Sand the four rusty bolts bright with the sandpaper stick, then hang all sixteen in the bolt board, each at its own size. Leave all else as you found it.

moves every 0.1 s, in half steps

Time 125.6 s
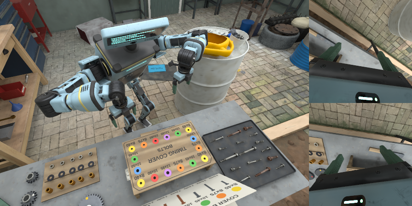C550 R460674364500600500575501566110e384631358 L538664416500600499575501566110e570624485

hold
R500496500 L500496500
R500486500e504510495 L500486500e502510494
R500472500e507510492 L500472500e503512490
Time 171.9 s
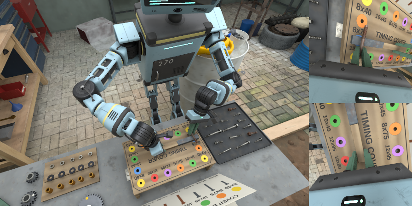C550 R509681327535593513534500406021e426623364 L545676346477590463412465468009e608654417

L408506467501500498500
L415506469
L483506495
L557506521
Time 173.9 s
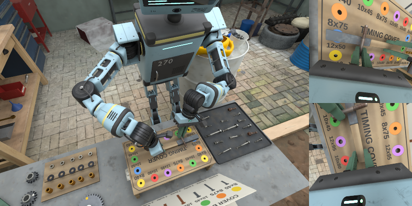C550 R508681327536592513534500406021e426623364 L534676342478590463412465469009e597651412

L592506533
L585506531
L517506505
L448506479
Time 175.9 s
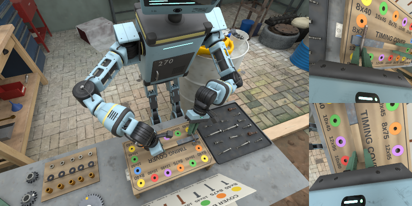C550 R508681327535593513534500406021e426623364 L545676346478590463412465468009e609654417

L408506467
L417506470
L485506496
L549506518
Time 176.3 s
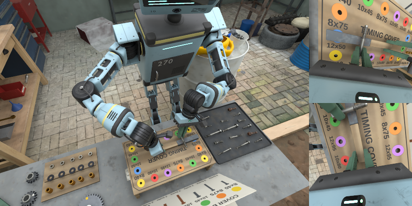C550 R508681327536593513534500406021e426623364 L533676342478590463412465468009e598651412

L553506518
L522506509
Le495508503
hold
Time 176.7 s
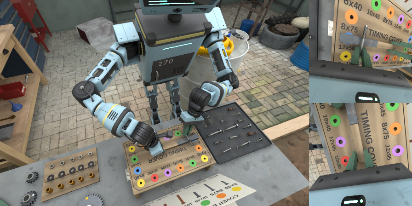C550 R508681327535593513534500406021e426623364 L538676343478590463412465468009e603653414

hold
L505494504
L510482507
L526464518501506498500
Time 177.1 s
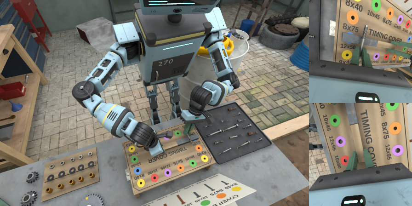C550 R508681327536593513534500406021e426623364 L540674345478591464411466469009e603653414

L544454534501516496500
L558456544500524494500
L565466550500530492500
L567474555500534492500
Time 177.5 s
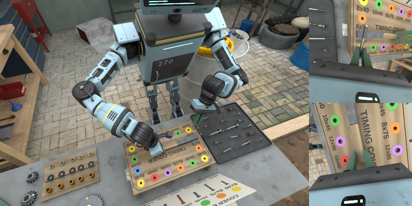C550 R508681327536593513534500406021e426623364 L551666353477591467406470483009e615650418

L569480556500536492500
L569486556500536492500
L571492556501536490500
L573498559501536490500
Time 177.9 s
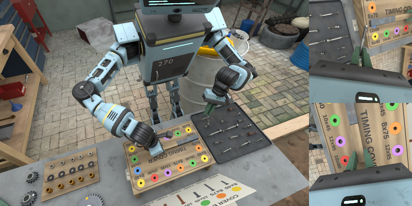C550 R508681327536593513534500406021e426623364 L568662367475593473403477512009e630648426

L571504558500534492500
L571510556500534492500
L571514556500534492500
L569522556500534492500
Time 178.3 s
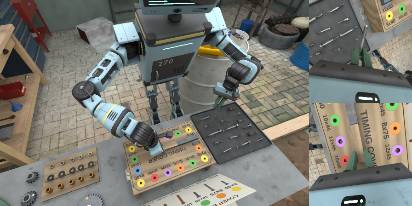C550 R508681327536593513534500406021e426623364 L581664378475594479407483534009e643646440

L568530553498534491500
L564540552498536491500
L561546549500536492500
L556554545501534490500
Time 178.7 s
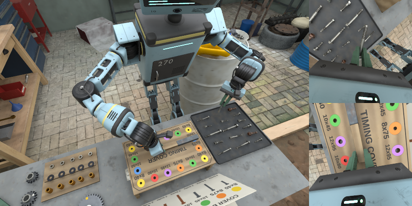C550 R508681327536593513534500406021e426623364 L597674390477596485420490560009e652645456

L551562540501534490500
L544570536500534492500
L537576530498534491500
L529582523498534491500
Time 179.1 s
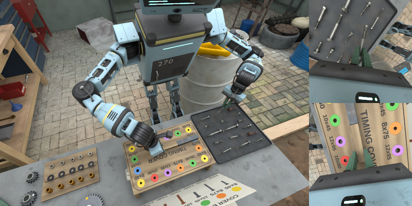C550 R508681327536593513534500406021e426623364 L606689397481598490438495578009e655645468

L522586519498534491500
L513580512498534491500
L508568507498532491500
L503548503500524494500
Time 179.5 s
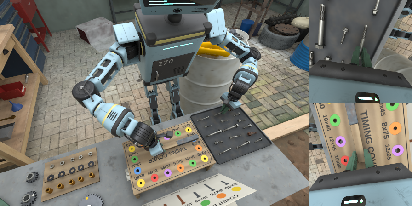C550 R508681327536593513534500406021e426623364 L609706400485599494458499591009e654649471

L501528502501514496500
L502512501501506498500
hold
L499502502
L499502502500500500500
hold
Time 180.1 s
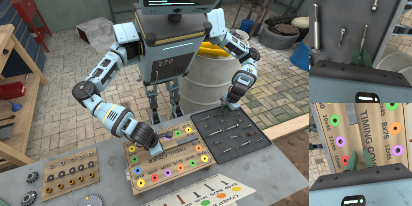C550 R508681327536593513534500406021e426623364 L609708400486599494462500593009e653650471

L499502502500500500512
hold
hold
L501500498
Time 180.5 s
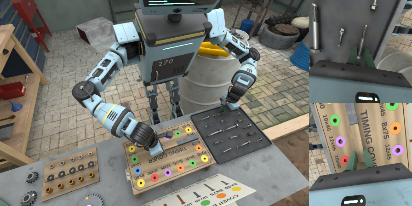C550 R508681327536593513534500406021e426623364 L609708400486599494462500593021e653650471

L501498498
L501486498
L502468501
L509444505501500496500
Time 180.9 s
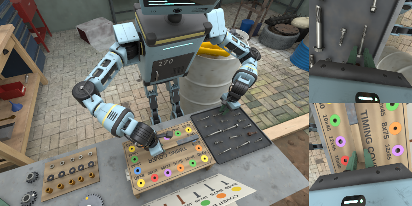C550 R508681327536593513534500406021e426623364 L609706400486599494462500593021e654649471

L521424508505500491500
L545426517507502481500
L565450527510504474510
L564494529512504472500
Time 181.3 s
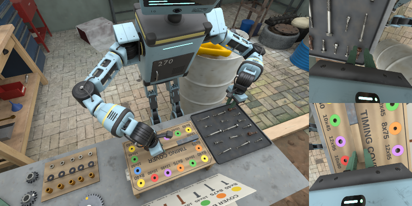C550 R508681327536593513534500406021e426623364 L618691404499600499464501593029e657641471

L552534523512504474500
L530542513508504479500
L511530505504502487500
L502514501
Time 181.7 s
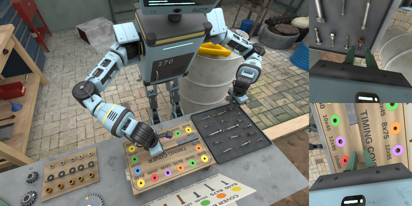C550 R508681327536593513534500406021e426623364 L625697407514599505466500594031e657642471

L500506500501500498500
hold
L500500500
hold
hold
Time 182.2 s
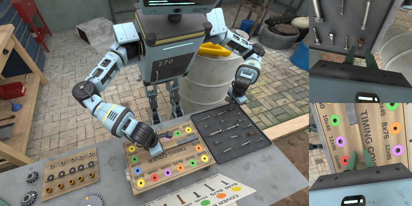C550 R508681327536593513534500406021e426623364 L625698407515599505466500594031e656643471

L502514501
L504528501500502500500
L504534501
L504532501
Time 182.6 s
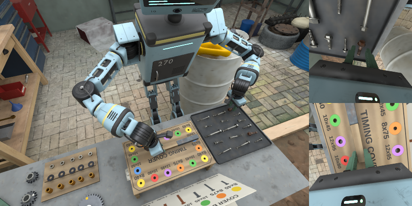C550 R508681327536593513534500406021e426623364 L626704407515599505466500594031e656644471

L502528501
L501522502
L500512500
hold
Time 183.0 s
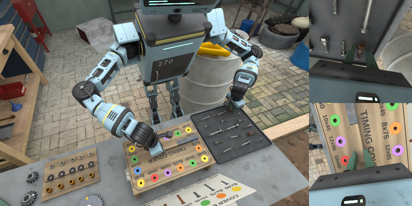C550 R508681327536593513534500406021e426623364 L626708407515599505467500594031e655646472

hold
L500500500502500501469
hold
hold
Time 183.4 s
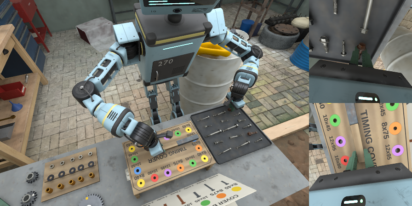C550 R508681327536593513534500406021e426623364 L626708407515599506467499594011e655646471

hold
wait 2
L500486500
L499468498498502499500
L492440491496508499500
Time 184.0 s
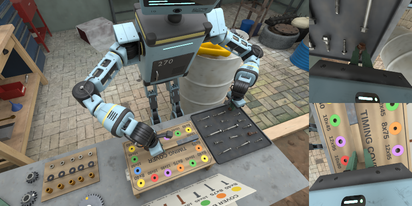C550 R508681327536593513534500406021e426623364 L626706407515599506467499594011e656645471

L482420484496516501500
L470412475494526500500
L458416465492534500500
L444424457490536499500
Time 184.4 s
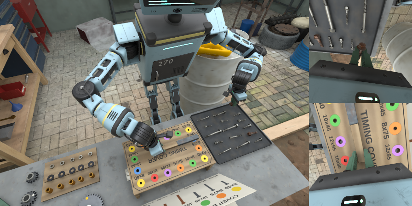C550 R508681327536593513534500406021e426623364 L620687402515599497485505599011e656641466

L435432450489536501500e490478433
L430444446489538501500e488464426
L425454443490538499500e481464422
L420462439490536499500e471482421
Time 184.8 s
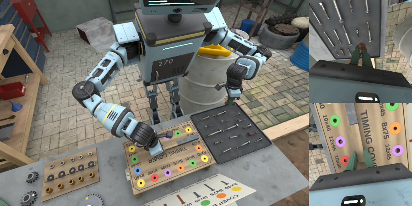C550 R508681327535593513534500406021e426623364 L605674391513598486513513598011e653635450

L418468439489536501500
L418476439489536501500
L416478438487538500500
L414484438487538500500
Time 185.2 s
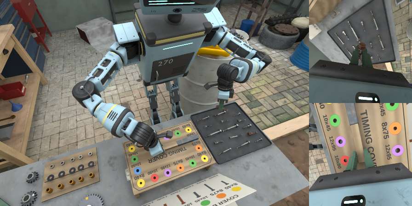C550 R508681327536593513534500406021e426623364 L587668377508596475539520590011e644634434

L414488438489536501500
L414494438489536501500
L414496438487536500500
L412500439487538500500
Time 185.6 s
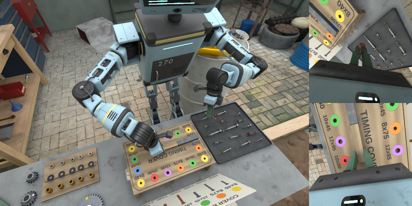C550 R508681327536593513534500406021e426623364 L568666364500594466562527574011e632633421

L412504439489538501500
L412510439489536501500
L415514440487536500500
L423520449487536500500
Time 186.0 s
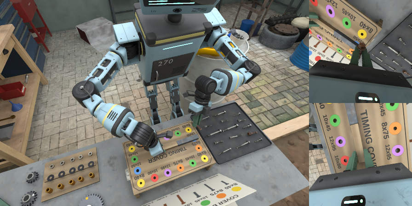C550 R508681327536593513534500406021e426623364 L551667352491592461578531554011e619633412

L438522457489532501500
L458522471494524500500
L477518485496516501500
L493512496498508501500
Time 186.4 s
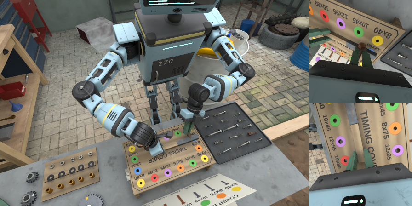C550 R508681327536593513534500406021e426623364 L539672344482589458588534533011e612634409

hold
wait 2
L500500500
hold
hold
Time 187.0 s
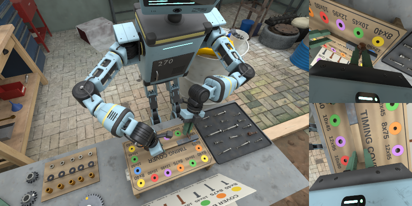C550 R508681327536593513534500406021e426623364 L538673344481589458588534532011e613635409

L538512513
L562522522
L515520506
L445512480
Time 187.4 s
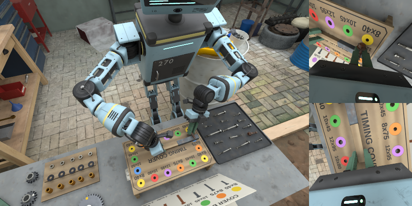C550 R509681327535593513534500406021e426623364 L545676346481588457588535532011e618636413

L408506465
L415506469
L483506495e481508494
L556506522
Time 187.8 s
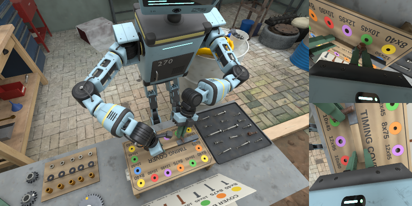C550 R508681327536593513534500406021e426623364 L533676342481588457588535532011e606636407

L594506534
L585506531
L519504506
L448504479
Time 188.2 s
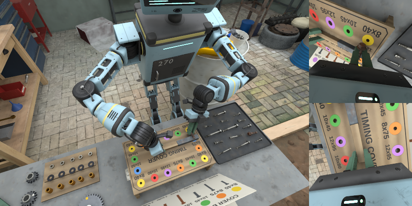C550 R508681327535593513534500406021e426623364 L543676345481588457588535532011e618637413

L410506466
L417506470
L483506495500500500500
L554506522
